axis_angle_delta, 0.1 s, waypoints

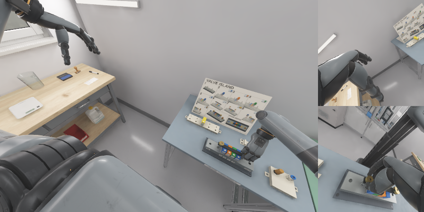R 539 -279 107, 1 -1 -100, -97 26 -1, 16, tips 17 31 123, 25 65 124, 6 63 123, -13 40 64. L 330 510 552, 0 0 -100, -100 0 0, 96, tips 17 13 122, 29 -106 123, 6 -107 125, -18 -107 121. Base. Camera 119 41 720, 58 35 -73, 51 -86 0

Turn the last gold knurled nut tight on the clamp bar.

right position: -0.1 0.0 0.0; rotation: 0.00 -0.01 -1.00 30.0; gripper: 0.1; thumb: 0.2 2.3 -0.8; index: -0.1 -1.3 -0.3; middle: 0.0 -0.9 -0.3; ring: 0.0 0.0 -0.3
left position: -0.1 -0.1 0.1; rotation: 0.47 -0.88 -0.10 0.1
base: 0.0 0.0 0.0
